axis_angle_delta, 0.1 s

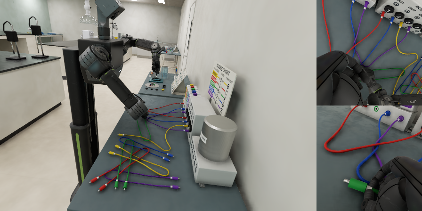R 274 157 6, -12 44 -89, 97 26 0, 0, tips 15 38 90, 15 52 91, 5 36 54, -8 33 50, -18 33 45. L 332 241 366, -27 -91 -32, -43 -18 88, 11, tips 15 -23 90, 14 -56 92, 5 -36 62, -8 -34 56, -18 -32 50. Base. Camera 405 -978 628, -1 91 -41, 99 6 9

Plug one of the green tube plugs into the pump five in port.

right position: 0.0 0.0 2.5; rotation: -0.01 0.93 0.37 0.1; gripper: 0.1; thumb: 0.1 0.6 -0.3; index: 0.1 -0.6 -0.2; middle: 0.0 0.1 -0.1; ring: 0.0 0.1 -0.2; little: 0.0 0.1 -0.2
left position: 0.0 0.0 0.0; gripper: 1.1; thumb: 0.0 0.0 0.0; index: 0.0 -0.1 0.1; middle: 0.0 0.0 0.0; ring: 0.0 0.0 0.0; little: 0.0 0.0 0.0
base: 0.0 0.0 0.0
